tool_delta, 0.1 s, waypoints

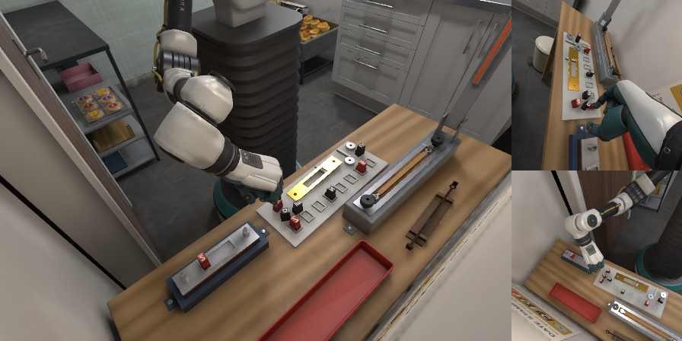R -20 451 348, 1 100 -2, 99 -1 17, 17, tips 15 24 124, 15 70 125, 7 43 74, -10 40 66, -21 39 60. Base. Camera 551, -6 73 68, 100 8 0

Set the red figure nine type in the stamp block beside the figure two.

R524536525501502468501t500500500i500500500m500500499r500501499l500500499 B500500500
